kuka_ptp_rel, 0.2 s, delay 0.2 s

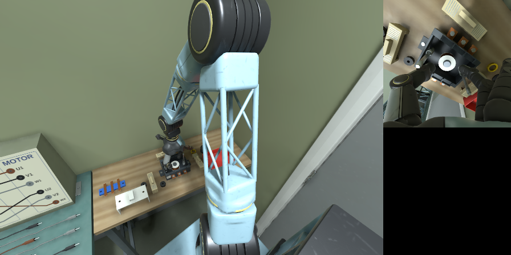R joints 33 21 23 133 -16 28 72, 508 -99 920, 1 0 -100, 36 -93 0, 56, tips 0 -41 176, 30 123 158, 0 39 178, -30 121 161. Torso joints 488. Camera 8 154 1647, 61 -44 -66, -59 -81 0

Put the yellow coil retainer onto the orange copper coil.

PTP_REL {A1 0.32, A2 -0.58, A3 0.34, A4 -0.08, A5 0.52, A6 0.60, A7 -0.46}
GRIP(52.2)
SET_thumb({thumb_x 0.0, thumb_y 3.0, thumb_z 0.0})
SET_middle({middle_x 0.0, middle_y -3.4, middle_z -0.1})
